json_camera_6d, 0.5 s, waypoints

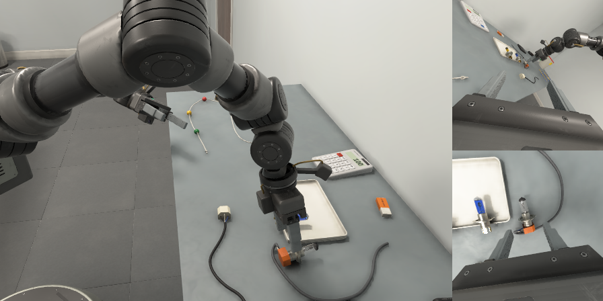R 126 170 737, 21 88 44, 25 39 -89, 62. L -149 -83 1011, 73 43 -53, -52 -17 -84, 85. Camera 616, 1 -84 -54
{"right": {"position": [0.126, 0.170, 0.737], "rotation": [0.947, -0.290, 0.136, 0.246, 0.386, -0.889], "gripper": 0.062}, "left": {"position": [-0.149, -0.083, 1.011], "rotation": [0.453, -0.885, -0.104, -0.517, -0.166, -0.839], "gripper": 0.085}}

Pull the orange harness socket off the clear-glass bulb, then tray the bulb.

{"right": {"position": [0.137, 0.215, 0.760], "rotation": [0.948, -0.292, 0.124, 0.237, 0.392, -0.889], "gripper": 0.038}, "left": {"position": [-0.149, -0.083, 1.011], "rotation": [0.453, -0.885, -0.104, -0.517, -0.166, -0.840], "gripper": 0.085}}
